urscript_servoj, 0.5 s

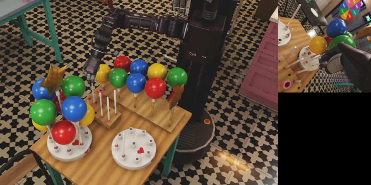R joints 117 77 -104 93 77 -64 15, 523 -430 293, 8 -17 -98, 100 3 8, 1, tips 13 31 104, 20 44 105, 6 46 105, -8 35 51, -18 33 47. Torso joints 600. Base. Camera 1314 43 1204, -65 -20 -74, -34 94 4
servoj([2.0382, 1.3418, -1.8207, 1.6272, 1.3397, -1.1104, 0.2534])
rq_move(250)
set_thumb([0.013, 0.031, 0.104])
set_index([0.020, 0.044, 0.105])
set_middle([0.006, 0.046, 0.105])
set_ring([-0.008, 0.035, 0.051])
set_little([-0.018, 0.033, 0.047])
set_torso([0.600])
set_base([0.000, 0.000, 0.0000])

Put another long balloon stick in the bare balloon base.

servoj([2.1032, 1.1155, -1.8321, 1.4909, 1.3951, -1.1676, 0.3308])
rq_move(255)
set_thumb([0.014, 0.034, 0.103])
set_index([0.020, 0.043, 0.105])
set_middle([0.006, 0.045, 0.104])
set_ring([-0.008, 0.034, 0.051])
set_torso([0.599])
